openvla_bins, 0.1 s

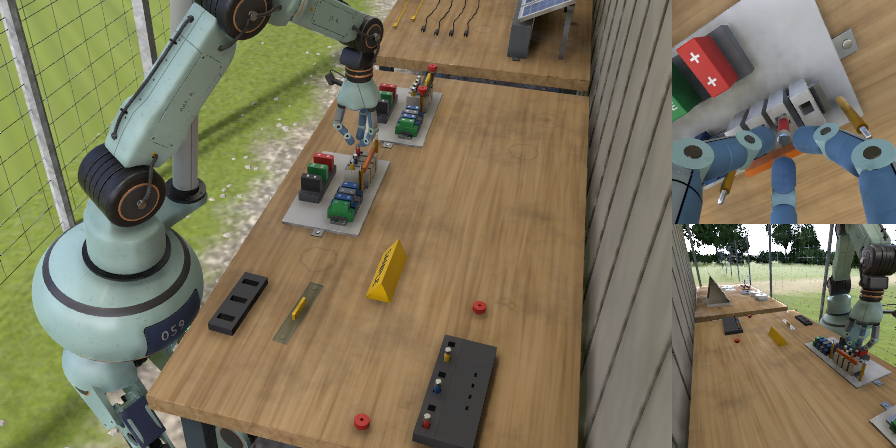R 50 -194 1637, 0 80 60, 97 -15 19, 16, tips 0 -16 147, 14 8 146, -14 8 147. Base. Camera 935, 0 -80 -60

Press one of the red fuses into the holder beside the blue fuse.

128 128 128 128 128 128 12 128 130 128 126 127 128 130 127 128 128 128 128
